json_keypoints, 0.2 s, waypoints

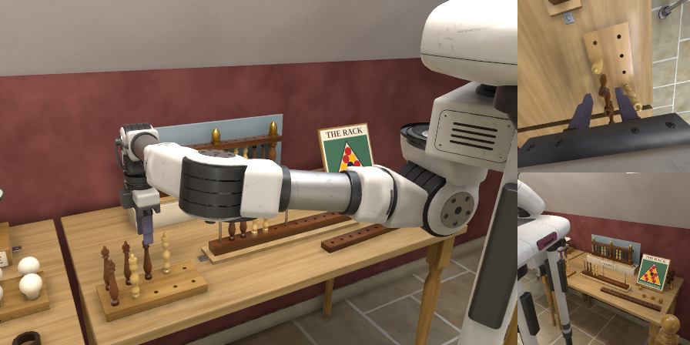R 800 153 143, 0 0 -100, -92 39 0, 40. Base. Camera 81 684 635, 56 -74 -36, -79 -61 3
{"arm": {"points": [800.0, 152.8, 262.7, 828.0, 140.8, 142.8, 772.6, 164.2, 142.6]}, "base": [0.0, 0.0, 0.000]}

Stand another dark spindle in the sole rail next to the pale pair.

{"arm": {"points": [800.1, 151.8, 228.8, 828.5, 140.3, 109.0, 773.2, 163.7, 108.6]}, "base": [-0.1, 0.4, 0.000]}
